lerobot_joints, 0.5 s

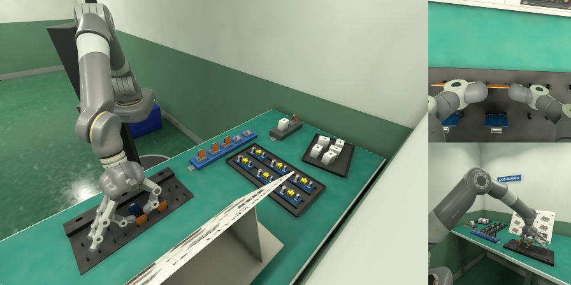R joints 71 37 -1 88 4 41 44, 309 -664 44, 23 -30 -92, -74 -67 3, 24, tips 0 -27 159, 30 124 157, 0 21 161, -30 123 159. Torso joints 619. Base. Camera 530 -987 564, 0 80 -61, 100 0 0
{"j1.pos": 71.3, "j2.pos": 36.8, "j3.pos": -1.5, "j4.pos": 87.9, "j5.pos": 4.2, "j6.pos": 40.8, "j7.pos": 44.3, "grip.pos": 16, "thumb_x.pos": 0.0, "thumb_y.pos": -26.7, "thumb_z.pos": 158.7, "index_x.pos": 30.3, "index_y.pos": 124.1, "index_z.pos": 157.4, "middle_x.pos": 0.0, "middle_y.pos": 20.9, "middle_z.pos": 160.9, "ring_x.pos": -30.3, "ring_y.pos": 122.6, "ring_z.pos": 158.9, "t1.pos": 618.5, "forward.pos": 0.0, "left.pos": 0.0, "turn_left.pos": 0.0}

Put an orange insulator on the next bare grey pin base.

{"j1.pos": 67.8, "j2.pos": 30.5, "j3.pos": -4.0, "j4.pos": 86.9, "j5.pos": 0.6, "j6.pos": 48.6, "j7.pos": 45.7, "grip.pos": 6, "thumb_x.pos": 0.0, "thumb_y.pos": -23.7, "thumb_z.pos": 156.6, "index_x.pos": 30.3, "index_y.pos": 108.5, "index_z.pos": 169.0, "middle_x.pos": 0.0, "middle_y.pos": 15.4, "middle_z.pos": 157.8, "ring_x.pos": -30.3, "ring_y.pos": 112.6, "ring_z.pos": 167.2, "t1.pos": 618.4, "forward.pos": 0.0, "left.pos": 0.0, "turn_left.pos": 0.0}
